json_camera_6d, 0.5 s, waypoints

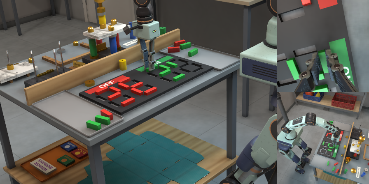R 43 -109 1847, 9 89 44, -67 -27 69, 15. Base. Camera 750, -8 -90 -43
{"arm": {"position": [0.043, -0.109, 1.847], "rotation": [-0.738, 0.355, -0.574, -0.669, -0.271, 0.692], "gripper": 0.015}, "base": [0.000, 0.000, 0.000]}

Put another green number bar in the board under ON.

{"arm": {"position": [0.043, -0.105, 1.849], "rotation": [-0.732, 0.351, -0.583, -0.675, -0.267, 0.688], "gripper": 0.030}, "base": [0.000, 0.000, 0.000]}
